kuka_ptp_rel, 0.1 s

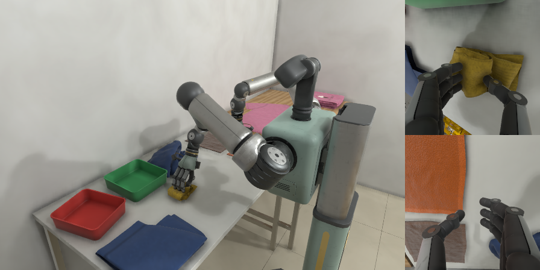R joints 129 52 -124 125 -75 17 63, 442 -270 97, 1 0 -100, -9 100 -1, 29, tips 0 -24 145, 23 22 146, 0 22 146, -23 22 146. L joints 121 -2 -133 101 -70 26 -90, 486 129 36, -1 44 -90, 1 -90 -44, 38, tips 0 29 144, 23 -27 146, 0 -27 146, -23 -27 146. Torso joints 617. Base. Camera -183 941 764, 52 -75 -41, -82 -57 0

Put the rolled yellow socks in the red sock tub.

R: GRIP(28.6)
L: PTP_REL {A1 0.03, A2 0.29, A3 0.12, A4 0.16, A5 0.19, A6 -0.08, A7 0.05}
L: GRIP(17.5)
L: SET_thumb({thumb_x 0.0, thumb_y -5.3, thumb_z -2.5})
L: SET_index({index_x 0.0, index_y 2.8, index_z -1.0})
L: SET_middle({middle_x 0.0, middle_y 2.8, middle_z -0.9})
L: SET_ring({ring_x 0.0, ring_y 2.5, ring_z -1.0})
